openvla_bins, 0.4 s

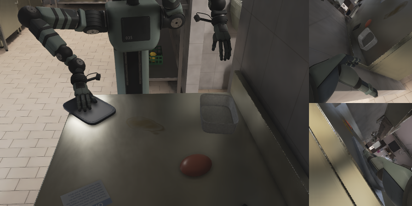R -270 30 1089, 9 98 16, 29 13 -95, 26, tips 47 87 63, 23 121 80, 4 129 85, -15 121 83. L 264 -207 1139, 0 83 55, -21 -54 81, 81, tips 13 10 103, 18 -89 104, 3 -89 105, -11 -90 102. Camera 1471, 0 -83 -55

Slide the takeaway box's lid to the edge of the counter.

119 127 129 129 135 133 76 127 129 128 127 128 129 128 128 129 128 129 126 128 128 128 128 128 128 255 128 128 128 128 128 128 128 128 128 128 128 128
